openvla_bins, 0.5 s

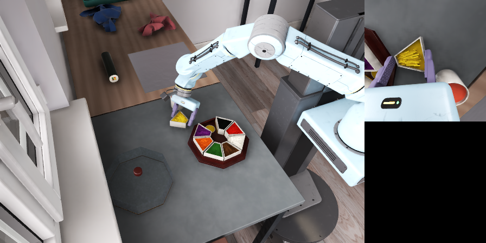R -28 -26 1113, -29 87 39, -83 -43 35, 66. Base. Camera 865, 1 -65 -76

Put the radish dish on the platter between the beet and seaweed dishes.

128 128 128 128 128 128 192 128 128 128
